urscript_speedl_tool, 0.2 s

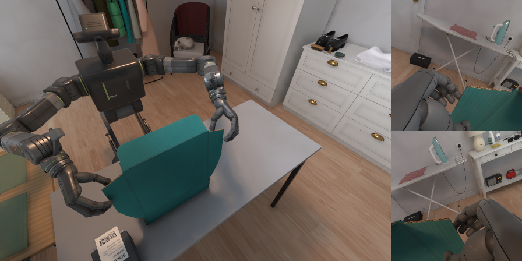R -247 491 242, 81 57 9, 11 1 -99, 38, tips 15 21 124, 21 73 125, 4 74 125, -12 74 121, -27 76 109. L 78 490 462, -39 57 -72, -88 0 47, 37, tips 15 -20 124, 21 -72 125, 4 -73 125, -13 -74 122, -28 -76 109. Base. Camera 782, -1 71 71, 100 1 0

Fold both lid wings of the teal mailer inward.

speedl(in_tool([0.000, 0.003, 0.057, 0.00, 0.00, 0.00]), a=5) # right
rq_move(160) # right
set_thumb([-0.005, 0.014, 0.000]) # right
set_index([0.004, -0.005, 0.005]) # right
set_middle([0.000, -0.008, 0.000]) # right
set_ring([0.000, 0.000, 0.000]) # right
set_little([0.000, 0.000, 0.000]) # right
speedl(in_tool([-0.002, -0.002, 0.062, 0.00, 0.00, 0.00]), a=5) # left
rq_move(155) # left
set_thumb([-0.005, 0.016, 0.000]) # left
set_index([0.000, -0.017, 0.000]) # left
set_middle([0.000, -0.006, 0.000]) # left
set_ring([0.000, 0.000, 0.000]) # left
set_little([0.000, 0.000, 0.000]) # left
set_base([0.000, 0.000, 0.00])
